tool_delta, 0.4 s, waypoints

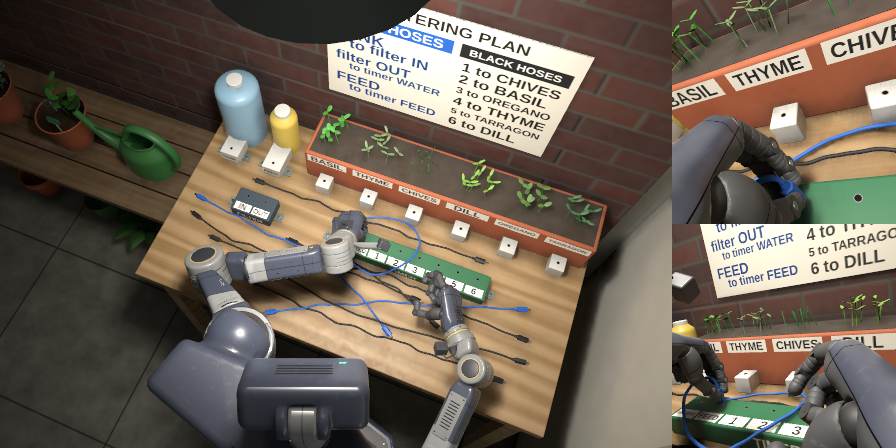R 175 1410 481, -67 52 53, 34 -42 84, 26, tips 16 18 106, 16 75 108, 6 43 74, -10 40 66, -22 39 60. L 43 1458 649, 23 97 10, 0 10 -99, 1, tips 18 -41 123, 24 -60 126, 6 -54 123, -10 -43 56, -22 -42 51. Base. Camera 2372, -1 91 42, 100 2 0

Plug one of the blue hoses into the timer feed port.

R499501500500500500501t500499500i500500500m500500500r500500500l501500500 L502501503499524497499t498491496i498508497m500504499r501501500l500500500 B500499500
